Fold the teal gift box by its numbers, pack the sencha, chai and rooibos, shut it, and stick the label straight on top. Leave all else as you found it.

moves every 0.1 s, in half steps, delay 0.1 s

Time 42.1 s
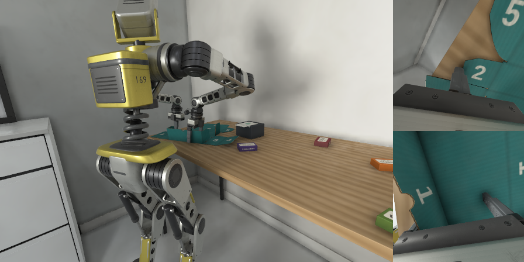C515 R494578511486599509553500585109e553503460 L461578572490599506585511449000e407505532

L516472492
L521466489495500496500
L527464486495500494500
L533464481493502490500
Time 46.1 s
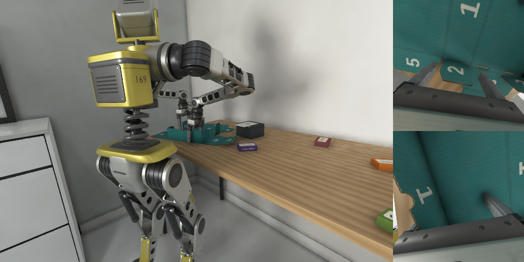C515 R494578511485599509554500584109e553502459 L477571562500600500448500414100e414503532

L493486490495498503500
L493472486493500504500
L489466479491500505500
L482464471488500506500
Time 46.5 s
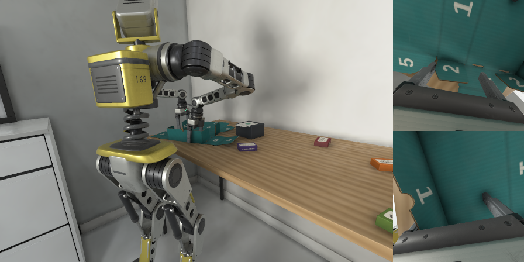C515 R494578511485599509553500585109e553502460 L476568560499600498449498414101e411502532

L478464462487500509500e481478507
L473470458487500509500
L471480452488500506500
L471496452
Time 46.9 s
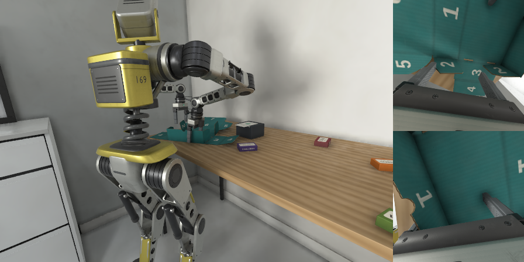C515 R494578511485599509553500585109e553502460 L472559553495600492449491414100e407498534

L476496458500500500500
L478508462507500496500
L481516467511500494500
L489516479512500494500
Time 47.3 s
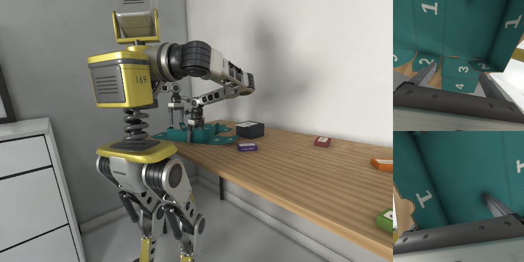C515 R494578511485599509553500585109e553503459 L466559543495600492449491414100e398499534

L500514491510500493500
L502516495504500495500
L502522495502500499491
L500526496
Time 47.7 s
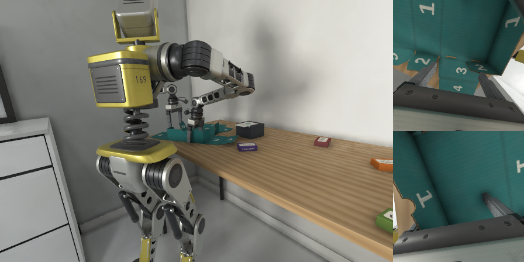C515 R494578511485598509553500585109e553502460 L465560540501600500449500414099e393499533

L501524497498500501494
hold
L498518496
hold
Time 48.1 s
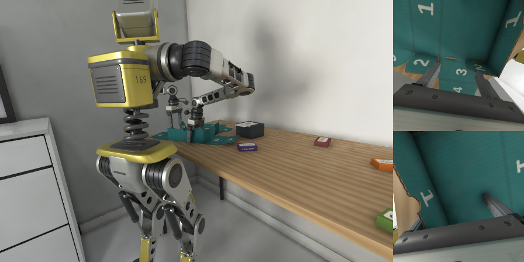C515 R494578511485599509553500585109e553503460 L465562540500600499449500414082e394500533

hold
L497488511500498500490
L498460530499496498466
L503460566501494493500
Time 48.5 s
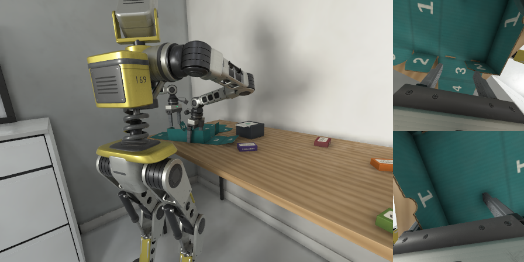C515 R494578511485599509553500585109e553503459 L464559541500600498450499414058e393500533

L501484583497492490479
L503506591494494488500
L509522586494496488493
L515546564494498488500
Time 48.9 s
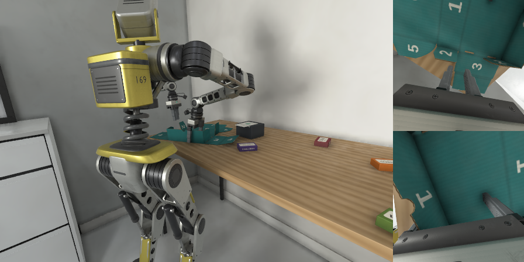C515 R494578511485599509553500585110e553503459 L465556559508600495454500411020e394497533

L524562537494500488500e529522496
L540546504494500488500
L555516480496500488500
L563504469497500490500
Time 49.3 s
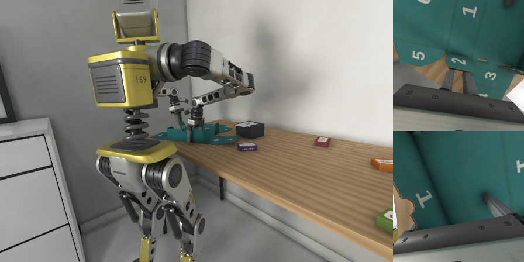C515 R494578511485599509553500585109e553502459 L472565564517598490454499411020e400502533

L565506468494500489500
L560518473494500488500
L551532478494500488500
L540540481494500489500
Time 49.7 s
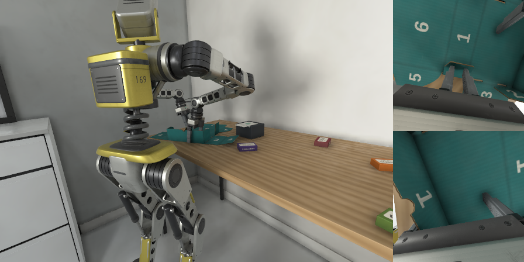C515 R494578511485599509553500585109e553502460 L485568557526596487454500411020e407505532

L528542488495500491500
L515536494
L506528499
L502518499
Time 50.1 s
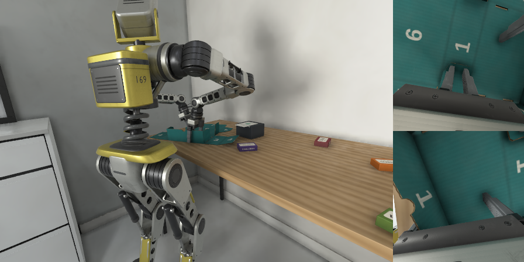C515 R494578511485599509553500585109e553502460 L490575555531594484454500411020e411510529

L500508500501500502510
L497480504503500510500
L494446505507500517540e505458518
L488420511511500521500
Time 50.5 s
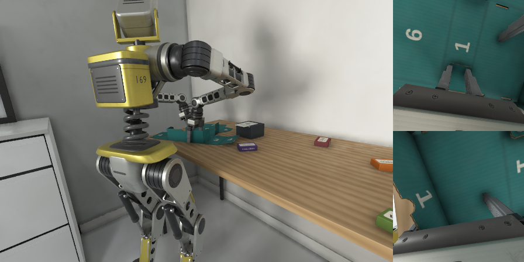C515 R494578511485599509553500585109e553502459 L490572555526595486454500411044e412509530

L474420516513500525540
L460444523511500526500
L450476529510500524500
L453506527510500519500
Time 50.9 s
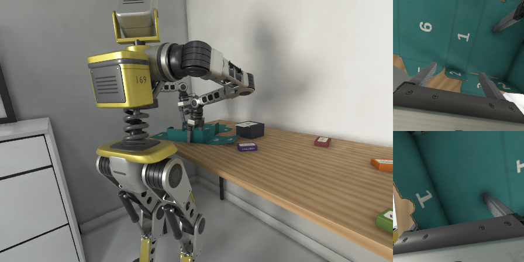C515 R494578511485598509553500585109e553503460 L483557559509600496454500411100e412498533

L464526521507500514500
L480536513
L494538505499500503500
L499526503
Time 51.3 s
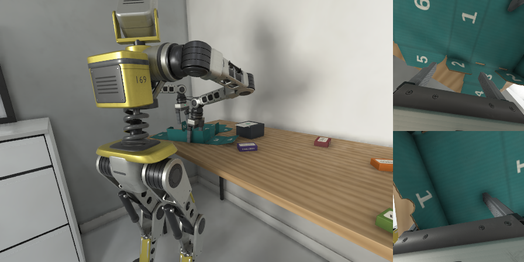C515 R494578511485599509553500585109e553503460 L476563562500600500454500411100e410498534

L501512502
L501506502
hold
hold
